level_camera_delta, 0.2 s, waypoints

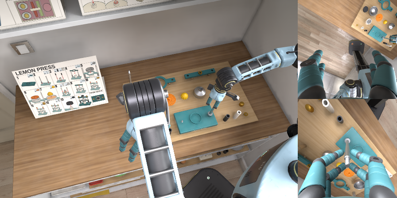R 323 998 503, 0 100 0, -49 0 -87, 14, tips 18 -15 130, 19 15 130, -19 10 128, -19 -9 128. L -9 579 187, 0 100 0, 73 0 69, 112, tips 19 66 131, 19 -66 131, -19 -66 131, -19 66 131. Base. Camera 2047, 0 89 46, 100 0 0

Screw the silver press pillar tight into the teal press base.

R498501487500416500503t500498500i500502500m500506502r500493502 L500500500 B500500500
